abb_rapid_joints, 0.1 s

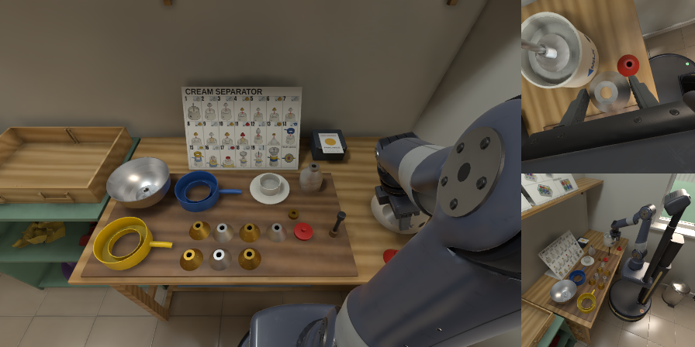R joints 20 11 111 -27 53 -94, 352 -193 164, 0 -39 -92, -100 0 0, 66. Torso joints 436. Base. Head 0 48. Camera 19 153 680, 67 0 -74, 0 -100 0
MoveAbsJ [20.2,11.4,110.9,-27.2,52.7,-94.3], vmax, fine, tool0;
g_MoveTo 66.0;
Set_torso [436.2];
Set_base [0.0,0.0,0.0];
Set_head [0.2,47.9];

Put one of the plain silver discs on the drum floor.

MoveAbsJ [22.2,13.8,101.5,-27.5,57.7,-98.7], vmax, fine, tool0;
g_MoveTo 60.2;
Set_head [0.2,48.0];
